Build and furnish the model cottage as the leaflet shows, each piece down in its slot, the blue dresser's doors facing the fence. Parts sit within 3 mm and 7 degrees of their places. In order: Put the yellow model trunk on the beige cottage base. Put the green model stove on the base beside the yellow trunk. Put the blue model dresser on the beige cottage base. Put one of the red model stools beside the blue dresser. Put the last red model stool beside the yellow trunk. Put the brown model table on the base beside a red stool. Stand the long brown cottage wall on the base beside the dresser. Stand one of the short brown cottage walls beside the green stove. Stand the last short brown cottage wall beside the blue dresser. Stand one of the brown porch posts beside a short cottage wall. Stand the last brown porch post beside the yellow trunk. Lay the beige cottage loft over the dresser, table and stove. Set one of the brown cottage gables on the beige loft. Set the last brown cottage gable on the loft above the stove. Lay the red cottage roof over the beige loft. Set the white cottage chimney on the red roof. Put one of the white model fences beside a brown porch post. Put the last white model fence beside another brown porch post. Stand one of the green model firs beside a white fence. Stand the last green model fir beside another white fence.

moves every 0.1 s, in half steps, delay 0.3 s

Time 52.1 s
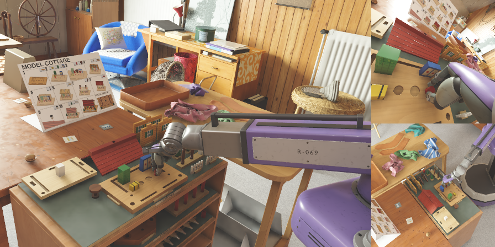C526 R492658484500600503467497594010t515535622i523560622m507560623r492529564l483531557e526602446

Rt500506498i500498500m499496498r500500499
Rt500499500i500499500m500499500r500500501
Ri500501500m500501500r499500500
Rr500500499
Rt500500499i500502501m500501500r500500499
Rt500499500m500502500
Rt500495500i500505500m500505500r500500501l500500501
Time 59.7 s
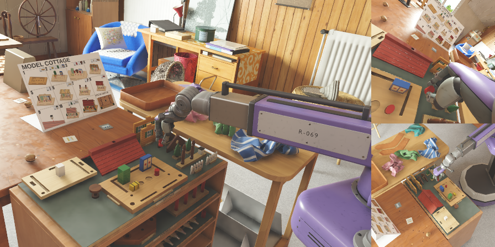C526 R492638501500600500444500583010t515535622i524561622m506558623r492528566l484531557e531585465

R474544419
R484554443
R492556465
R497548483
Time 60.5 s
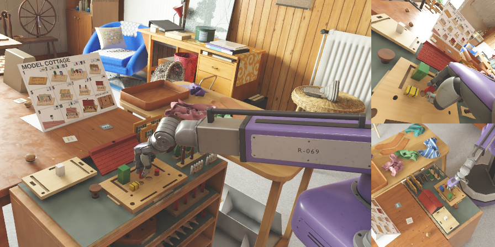C526 R480653470500600500444500583010t515535622i524560622m506558623r492528565l484531557e521597439

R502498501
hold
hold
hold
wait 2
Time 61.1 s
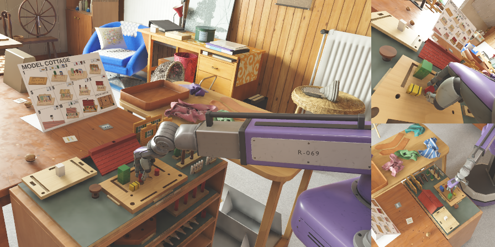C526 R480655470500600500444500583010t515535622i524560622m506558623r492528565l484531557e521598439

R503502499501500503500
R504506501501500506500
R504508501
R504508501
R502510501i498492498
R502510501
hold
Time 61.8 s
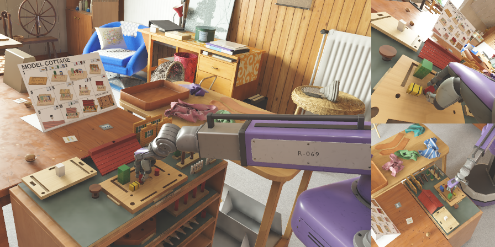C526 R480656470498600500444499582010t515535622i524560622m506558623r492528565l484531557e522600439

R501500498
hold
hold
hold
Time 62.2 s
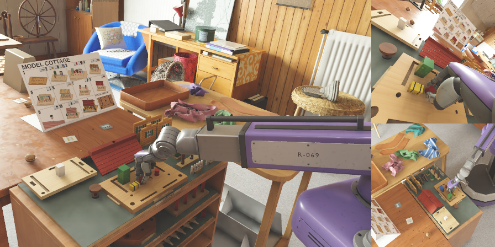C526 R480658470498600500443499582010t515535622i524560622m506558623r492528565l484531557e522601439

Rt500506498i499496499m500497499r500500499l500500501
Rt500501500i501500500m500501500r500499500l501500500
Rt500499500i500501500r499500500l501500500
Rm500501500r500500499l501500500
Rt500499500i499501500m500501500r500501500l500500501
Rt500499500l500500501
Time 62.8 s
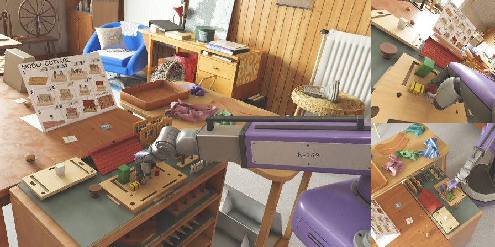C526 R480658470498600500444499583011t515534622i524561623m506559623r493528565l484531557e522601439

Rt500495500i500505501m500505500
Rt500492500i500508501m500509500r499501504l499500506
Rt500489500i500510500m500512500r499501506l499500505
Rt500489500i500510500m500512500l499501510
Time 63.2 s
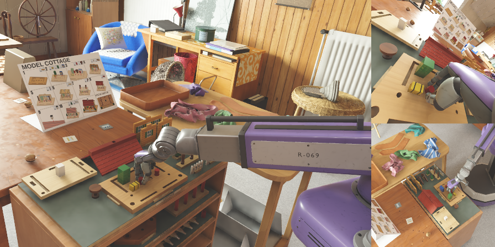C526 R480658470498600500444499583014t515532622i524562623m506561623r493529566l484531557e522601439

Rt500493500i500507499l500501506
Rr500501503l500501503
Rr500501503l500501502
Rr500501503l500501502
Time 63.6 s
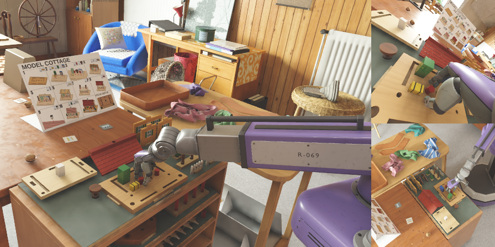C526 R480658470498600500444499583035t515522622i524572624m506572623r492530571l482531562e522601439

Rr500501503l500501502
Rr500501503l500501502
Rl500500504
hold
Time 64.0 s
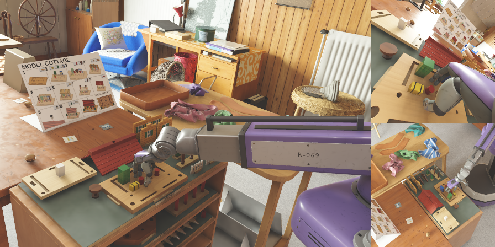C526 R480658470498600500444499583043t515518622i524576623m506577623r492531576l482532567e522601439

R502484501
R502462501
R498434499
R492408494
R477410487502494501500
R459438479500484500500
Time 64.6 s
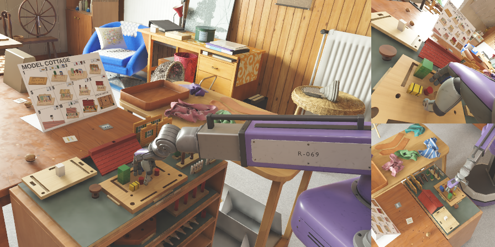C526 R480655470498600500444499583043t515518622i524576623m506577623r492532578l482532571e522599439

R445472474500468500500
R437498471498454499500
R435514467500444500500
R432526468500436500500
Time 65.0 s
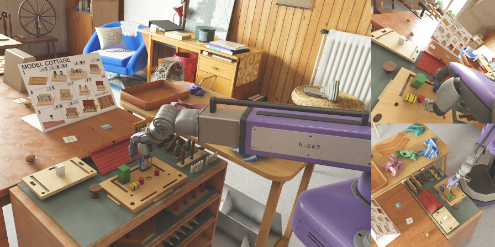C526 R475640468498600501440498580043t515518622i524576623m506577623r492532578l482532571e519586438

R432530468500436500500
R436530470500442500500
R441528469498452499500
R446528473497464501500
